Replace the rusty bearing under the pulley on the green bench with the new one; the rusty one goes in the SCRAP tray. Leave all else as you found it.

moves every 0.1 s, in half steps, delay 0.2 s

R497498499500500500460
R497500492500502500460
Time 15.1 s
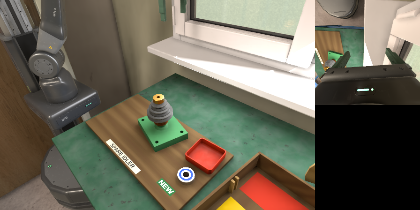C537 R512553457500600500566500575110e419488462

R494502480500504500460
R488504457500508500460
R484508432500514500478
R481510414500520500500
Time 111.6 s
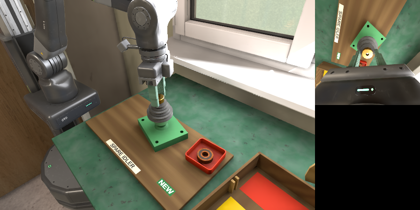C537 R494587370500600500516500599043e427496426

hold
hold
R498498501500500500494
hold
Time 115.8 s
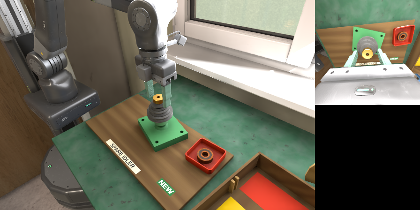C537 R494587370500600500565500424060e427496426

R500452500
R500432500500500500540
R498424501500500500540
R498426501500500500540
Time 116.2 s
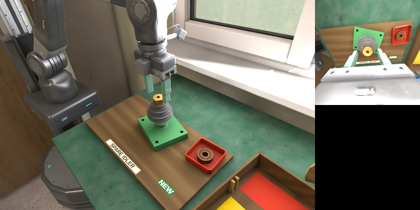C537 R494579370500600500565500424060e425495428

R498444501500500500540
R498466501500500500528
R497484499
hold
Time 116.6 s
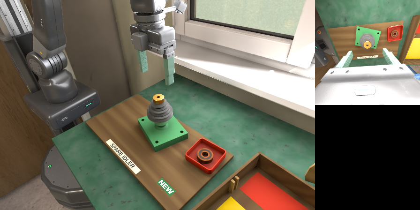C537 R494566371500600500565500424100e423493429

hold
hold
hold
hold
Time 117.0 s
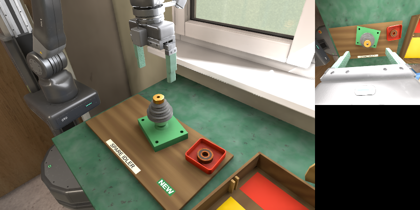C537 R494565370500600500565500424110e422493429

hold
hold
hold
hold
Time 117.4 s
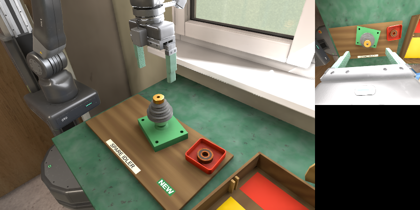C537 R494565370500600500565500424110e422493429

hold
hold
hold
hold
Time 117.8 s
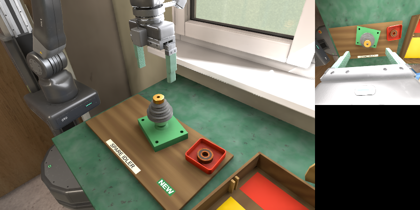C537 R494565370500600500565500424110e422493429

done
